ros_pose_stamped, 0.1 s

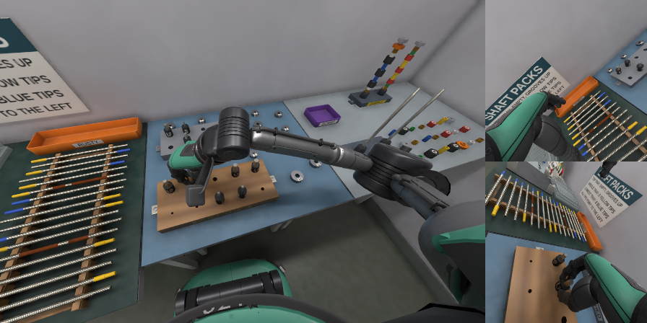R 386 61 51, 4 1 -100, 47 88 3, 15, tips 15 32 124, 24 63 125, 6 62 124, -10 42 56, -22 42 51. L 408 386 246, 0 0 -100, -100 0 0, 96, tips 15 12 123, 21 -106 124, 4 -106 125, -13 -107 122, -28 -104 102. Camera 165 -15 420, 57 -14 -81, -18 -98 4
right_pose: {position: {x: 0.3864, y: 0.0607, z: 0.0506}, orientation: {x: 0.245, y: 0.969, z: 0.010, w: 0.018}}
right_gripper: {position: 0.0154}
right_thumb: {thumb_x: 0.0150, thumb_y: 0.0322, thumb_z: 0.1239}
right_index: {index_x: 0.0239, index_y: 0.0629, index_z: 0.1252}
right_middle: {middle_x: 0.0059, middle_y: 0.0623, middle_z: 0.1244}
right_ring: {ring_x: -0.0098, ring_y: 0.0419, ring_z: 0.0558}
right_little: {little_x: -0.0221, little_y: 0.0418, little_z: 0.0508}
left_pose: {position: {x: 0.4082, y: 0.3857, z: 0.2465}, orientation: {x: 0.707, y: -0.707, z: 0.000, w: 0.000}}
left_gripper: {position: 0.0960}
left_thumb: {thumb_x: 0.0151, thumb_y: 0.0120, thumb_z: 0.1231}
left_index: {index_x: 0.0211, index_y: -0.1057, index_z: 0.1242}
left_middle: {middle_x: 0.0040, middle_y: -0.1062, middle_z: 0.1253}
left_ring: {ring_x: -0.0126, ring_y: -0.1069, ring_z: 0.1215}
left_little: {little_x: -0.0281, little_y: -0.1044, little_z: 0.1022}

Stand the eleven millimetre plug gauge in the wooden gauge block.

right_pose: {position: {x: 0.3863, y: 0.0606, z: 0.0510}, orientation: {x: 0.245, y: 0.969, z: 0.010, w: 0.018}}
right_gripper: {position: 0.0008}
right_thumb: {thumb_x: 0.0160, thumb_y: 0.0372, thumb_z: 0.1229}
right_index: {index_x: 0.0229, index_y: 0.0599, index_z: 0.1242}
right_middle: {middle_x: 0.0059, middle_y: 0.0603, middle_z: 0.1234}
right_ring: {ring_x: -0.0099, ring_y: 0.0421, ring_z: 0.0556}
right_little: {little_x: -0.0217, little_y: 0.0418, little_z: 0.0507}
left_pose: {position: {x: 0.4081, y: 0.3857, z: 0.2466}, orientation: {x: 0.707, y: -0.707, z: 0.000, w: 0.000}}
